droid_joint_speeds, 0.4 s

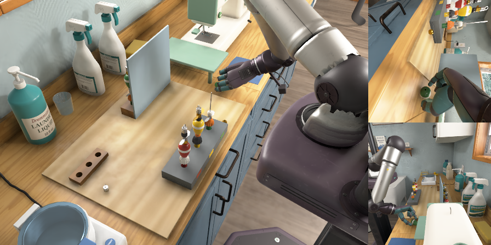R joints 22 69 -35 108 -72 -86 -42, 452 -226 907, 70 -18 -69, 24 97 0, 25, tips 15 19 124, 15 74 126, 6 43 74, -10 41 66, -21 39 59. Torso joints 815. Base. Camera 11 580 1608, 43 -57 -70, -79 -61 0

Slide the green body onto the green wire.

[0.00, 0.01, 0.00, -0.01, 0.00, 0.00, 0.00, 0.73, 0.000, 0.000, 0.000, 0.000, 0.000, 0.000, 0.000, 0.000, 0.000, 0.000, 0.000, 0.000, 0.000, 0.000, 0.000, 0.000, 0.000, 0.000, 0.000]
